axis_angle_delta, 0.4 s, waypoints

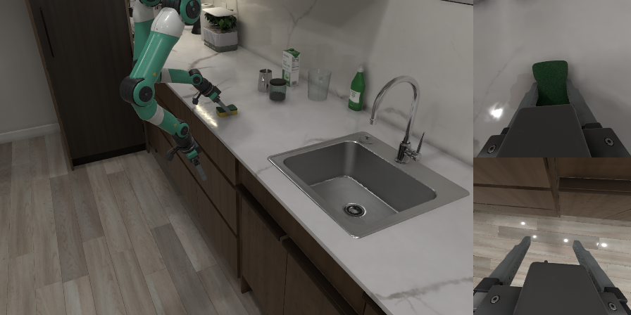R 20 -191 865, 33 14 -93, 2 -99 -14, 80. L 309 167 936, 62 -3 -79, -6 -100 -1, 48. Base. Camera -413 -1462 1715, 37 78 -51, 90 -44 -2

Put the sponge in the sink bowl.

right position: 0.0 0.0 0.0
left position: 0.4 5.5 -0.1; rotation: -0.05 -0.01 1.00 6.9; gripper: 4.6
base: 0.0 0.0 0.0
